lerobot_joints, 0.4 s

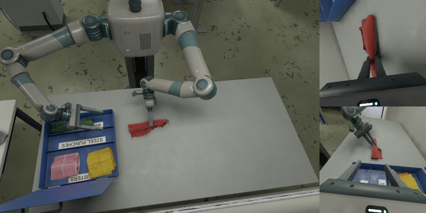R joints 84 71 -98 108 139 -52 -78, 521 -251 1016, 0 82 -57, 100 0 0, 91. L joints 89 12 -122 132 33 -94 41, 523 33 910, 67 0 -74, -74 0 -67, 17. Torso joints 751. Base. Camera 980 -5 2045, -45 8 -89, 11 99 4
{"right_j1.pos": 83.7, "right_j2.pos": 71.3, "right_j3.pos": -97.9, "right_j4.pos": 108.1, "right_j5.pos": 138.8, "right_j6.pos": -52.0, "right_j7.pos": -78.1, "right_grip.pos": 71, "left_j1.pos": 89.3, "left_j2.pos": 12.2, "left_j3.pos": -121.6, "left_j4.pos": 131.9, "left_j5.pos": 33.2, "left_j6.pos": -94.2, "left_j7.pos": 40.6, "left_grip.pos": 13, "t1.pos": 751.2, "forward.pos": 0.0, "left.pos": 0.0, "turn_left.pos": 0.0}

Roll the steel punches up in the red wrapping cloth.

{"right_j1.pos": 83.7, "right_j2.pos": 71.3, "right_j3.pos": -97.9, "right_j4.pos": 108.1, "right_j5.pos": 138.8, "right_j6.pos": -52.0, "right_j7.pos": -78.1, "right_grip.pos": 71, "left_j1.pos": 88.1, "left_j2.pos": 11.1, "left_j3.pos": -122.7, "left_j4.pos": 132.9, "left_j5.pos": 30.7, "left_j6.pos": -97.2, "left_j7.pos": 42.3, "left_grip.pos": 6, "t1.pos": 751.4, "forward.pos": 0.0, "left.pos": 0.1, "turn_left.pos": 0.0}
